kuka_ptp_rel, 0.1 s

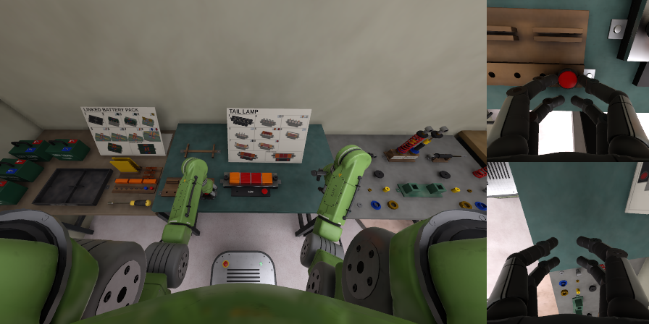R joints 25 -10 31 97 125 142 103, 433 -364 124, 14 -7 -99, 99 -5 14, 28, tips 18 -22 146, 18 22 146, -18 22 147, -18 -22 146. L joints -3 -36 74 50 34 -108 127, 419 181 28, -1 0 -100, -1 -100 0, 29, tips 19 22 147, 18 -23 146, -18 -12 144, -18 13 143. Torso joints 832. Base. Head 0 57. Camera 102 -1 816, 54 0 -84, 0 -100 0

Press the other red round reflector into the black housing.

R: GRIP(27.8)
L: PTP_REL {A1 -0.04, A2 -1.17, A3 2.09, A4 0.50, A5 1.02, A6 -2.01, A7 1.06}
L: GRIP(13.8)
L: SET_thumb({thumb_x 0.0, thumb_y 1.9, thumb_z 0.5})
L: SET_index({index_x 0.0, index_y -2.5, index_z 1.0})
L: SET_middle({middle_x 0.0, middle_y -3.0, middle_z 0.8})
L: SET_ring({ring_x 0.0, ring_y 2.9, ring_z 0.7})
